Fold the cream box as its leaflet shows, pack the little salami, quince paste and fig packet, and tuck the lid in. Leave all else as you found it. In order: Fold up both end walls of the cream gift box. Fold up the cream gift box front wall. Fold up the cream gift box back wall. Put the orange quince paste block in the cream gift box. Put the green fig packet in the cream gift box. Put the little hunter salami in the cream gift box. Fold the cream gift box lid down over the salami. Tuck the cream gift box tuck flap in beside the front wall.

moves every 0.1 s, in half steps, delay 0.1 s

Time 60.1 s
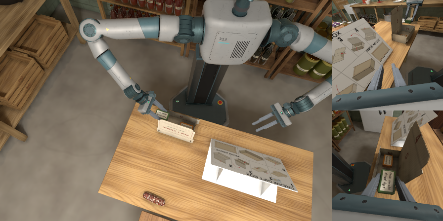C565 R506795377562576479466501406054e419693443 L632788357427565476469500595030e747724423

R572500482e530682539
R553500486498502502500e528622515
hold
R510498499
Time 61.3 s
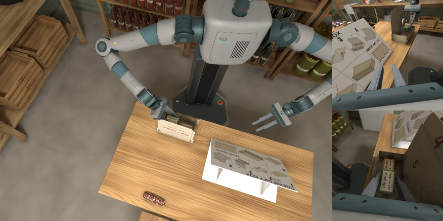C565 R519807374561576478466500406054e427733453 L632788358427564476468500595030e747724423

R500556502
R500538502500500500515
R500518502
hold
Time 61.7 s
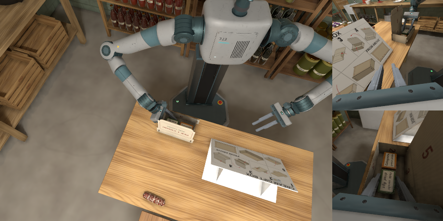C565 R519817374561576478466500406063e431741454 L633788358427564476468500595030e747724423

hold
hold
hold
R494452503
R487406506
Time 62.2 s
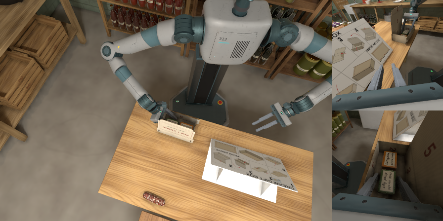C565 R519818374561576478466500406069e431742454 L633788358427564476468500595030e747724423

R475374509
R465378514
R454412519
R448448522500500498500
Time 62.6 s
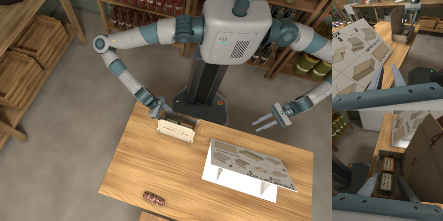C565 R515801375560577478466500406069e423723452 L632788358427564476469500595030e747724423

R442478523e486310429 Le500502500
R436488519500502498500e500346444
R423492517500504500500
R415494517500504500500
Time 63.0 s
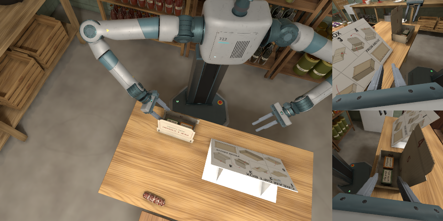C565 R506794378561576478466500406069e420689441 L632788358427564476468500595030e747724424

R411498516500504498500e503454526
R403500493498506496500
R397502463498508496500
R407502424498510496500
